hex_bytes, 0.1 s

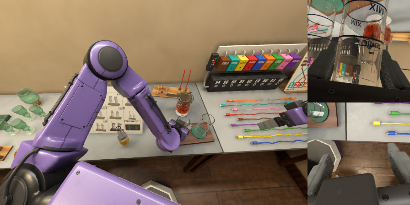R 471 418 235, -7 97 25, 97 0 26, 94. L 154 564 314, 48 57 66, -80 -1 59, 68. Base. Head 20 51. Camera 1536, 0 78 63, 100 0 0

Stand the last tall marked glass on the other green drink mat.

8008008008008008000008117FC80C7FA7F580B10D800800800800800
